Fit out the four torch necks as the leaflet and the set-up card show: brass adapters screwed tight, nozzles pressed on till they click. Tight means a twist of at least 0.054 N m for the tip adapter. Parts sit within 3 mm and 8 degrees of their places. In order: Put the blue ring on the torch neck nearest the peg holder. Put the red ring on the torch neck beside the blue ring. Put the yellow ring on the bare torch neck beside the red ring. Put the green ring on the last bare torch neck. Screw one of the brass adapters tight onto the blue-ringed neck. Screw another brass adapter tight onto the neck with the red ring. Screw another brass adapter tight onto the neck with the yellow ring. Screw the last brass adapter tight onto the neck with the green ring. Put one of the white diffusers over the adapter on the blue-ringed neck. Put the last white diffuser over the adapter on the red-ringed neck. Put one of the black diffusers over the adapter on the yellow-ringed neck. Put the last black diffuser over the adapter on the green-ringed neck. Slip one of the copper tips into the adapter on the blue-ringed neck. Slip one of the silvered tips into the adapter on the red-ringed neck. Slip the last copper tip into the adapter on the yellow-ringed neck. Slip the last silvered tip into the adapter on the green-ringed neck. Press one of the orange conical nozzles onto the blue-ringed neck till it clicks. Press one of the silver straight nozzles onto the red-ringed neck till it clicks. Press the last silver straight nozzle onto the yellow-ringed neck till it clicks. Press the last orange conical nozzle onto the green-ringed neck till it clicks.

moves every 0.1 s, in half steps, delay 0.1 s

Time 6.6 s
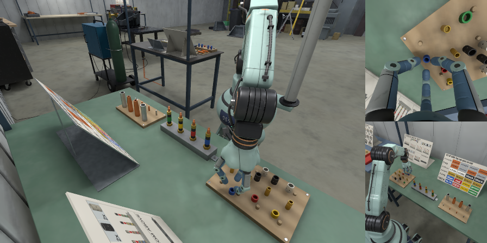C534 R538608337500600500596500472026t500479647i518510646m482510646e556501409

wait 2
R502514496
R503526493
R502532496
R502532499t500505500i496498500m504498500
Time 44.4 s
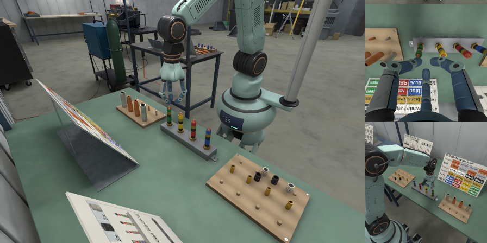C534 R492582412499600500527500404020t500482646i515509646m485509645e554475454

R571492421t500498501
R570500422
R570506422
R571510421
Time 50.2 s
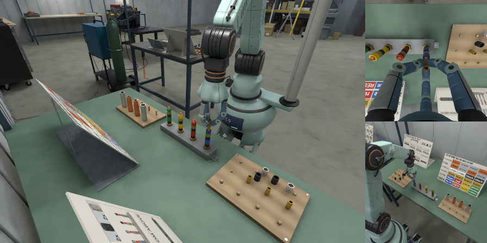C534 R524586381500600500527500404008t500488647i510506647m490506646e559476445

R502510499
R502508499
R500504500
Rt500510495i489492493m510495494
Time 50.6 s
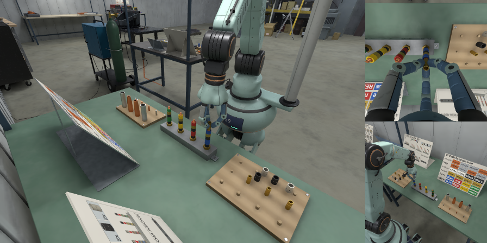C534 R524588381500600500527500404008t500488647i510506647m490506646e559477445

R500500500t500511495i487491492m512494493
hold
hold
Rm511494494
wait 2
R500500500500544500500t500509495i489491493m510495494
R500500500500590500500t500510495i488491493
R500500500499606498500i487491492m511494494
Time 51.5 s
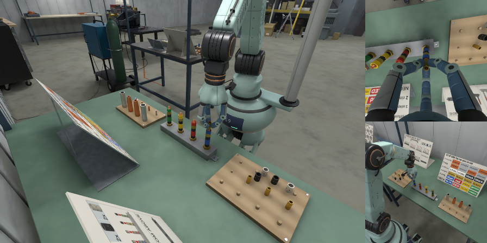C534 R524588381500600500504500400007t500488647i510506647m490506646e559477445

R500500500499606498500t500512494i485491491m512492493
R500500500500608500500t500513493i483490490m514491492
R500500500500608500500t500514493i482490489m514491491
R500500500499608498500
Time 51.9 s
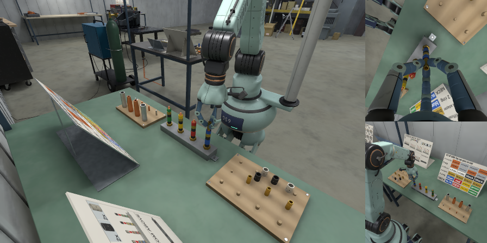C534 R524588381500600500430500429007t500488647i511505647m491506646e559477445

R500500500499606498500i482491489
R500500500500608500500
R500500500500608500500
R498500501499604498500
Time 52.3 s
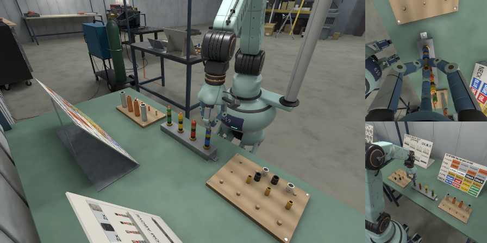C534 R524588381500600500400500502007t500489647i511505647m491506646e559477445

R498500501499608498500
R499500498500608500500
R499500498500608500500
R498500501500606500500
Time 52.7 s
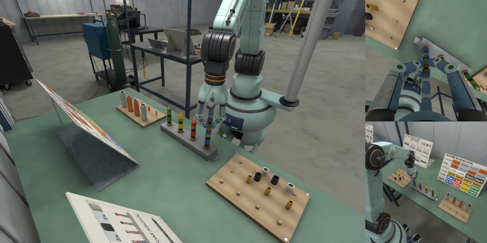C534 R524588381500600500432500574007t500489647i510505647m490506646e559477444

R498500501500608500500
R498500501500606500500
R498500501500598500500t500510495i486494493m510493494
R498500501500566500500t500504498i495498498m504497498
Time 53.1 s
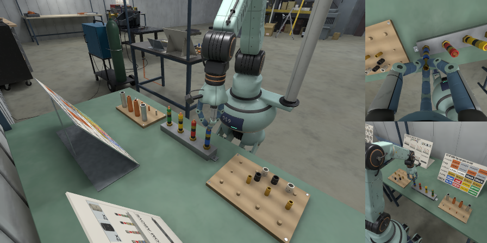C534 R524588381500600500506500600007t500488647i510505647m490506646e559477444

R498500501500522500500t500499500i501500500m499500500
R498500501500460500500t500497500i503501500m498502500
R498502501500412500500t500495500i505502500m496502500
R500502500501394502500t500494499i506504499m495504499
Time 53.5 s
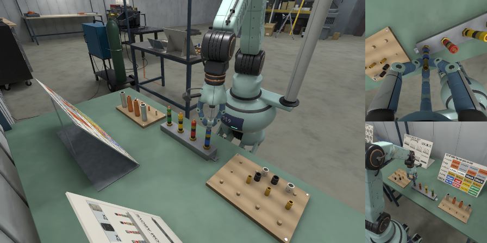C534 R524588381500600500504500600012t500486647i512506647m488506646e559477445

R500500500501390502500i504503500m495503500
R500500500500388500500t500498500m498502501
R500500500500390500500m500500501
R500500500500392500500
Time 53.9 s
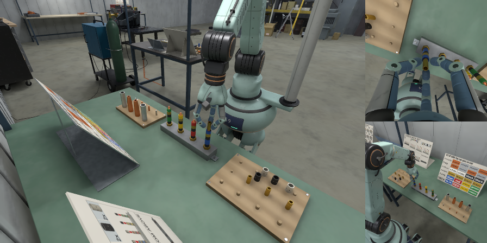C534 R524588381500600500428500569022t500481646i516509647m483510647e559477444

R500500500500392500500
R500500500500390500500
R500500500501392502500
R500500500501390502500
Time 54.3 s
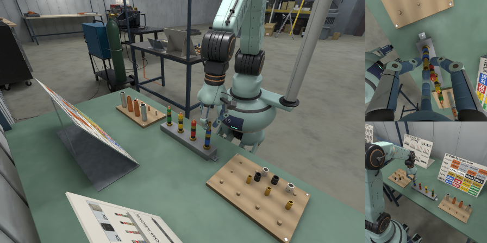C534 R524588381500600500400500494021t500481647i516509647m484509647e559477445

R500500500500390500500
R500500500500392500500
R500500500500390500500
R500500500501392502500
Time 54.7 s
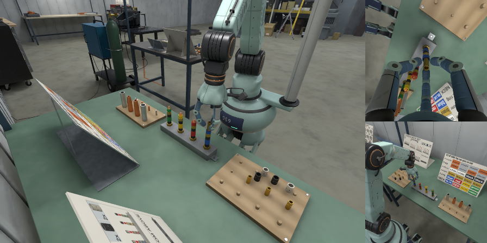C534 R524588381500600499437500422021t500481647i516509647m484509647e559477445

R500500500501390502500
R500500500501390502500
R500500500500390500500
R500500500500390500500
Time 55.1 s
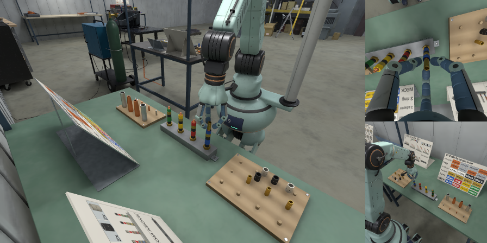C534 R524588381500600500516500401021t500481647i516509647m484509647e559477445

R500500500501390502500
R500500500501388502500
R500500500501390502500
R500500500501392502500
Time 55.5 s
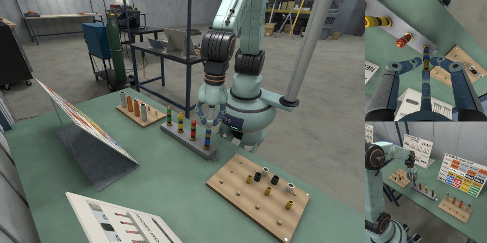C534 R524588381500600500584500446021t500481647i516509647m484509647e559477445

R500500500500390500500
R500500500500392500500
R500500500501392502500t500505500i495497500m505497500
R500500500501392502500
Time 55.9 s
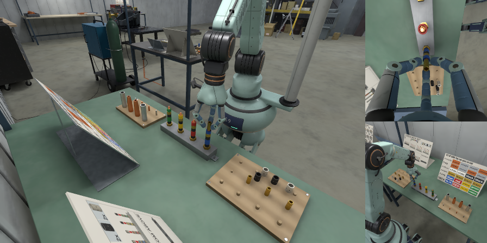C534 R524588381500600500597500526021t500481647i516509647m484509647e559477444

R500500500500398500500t500505500i494497500
R500500500500436500500t500505500i494497499m505497500
R500500500500478500500t500505500i494497500m501500500
Rt500501500i498499499m503499499
